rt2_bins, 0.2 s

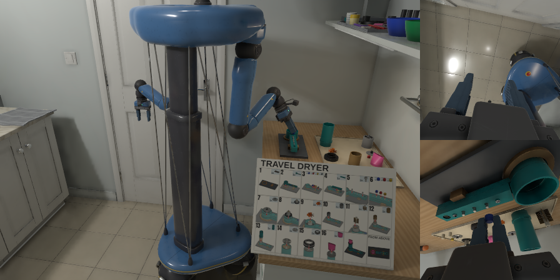R 360 -348 923, 15 -54 -83, 97 26 0, 13. L 80 564 851, 0 0 -100, 50 -87 0, 56. Base. Camera -1067 -945 1547, 70 58 -42, 64 -77 0

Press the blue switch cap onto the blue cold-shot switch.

0 128 128 127 129 128 128 254 128 128 128 128 128 128 102 128 128 128
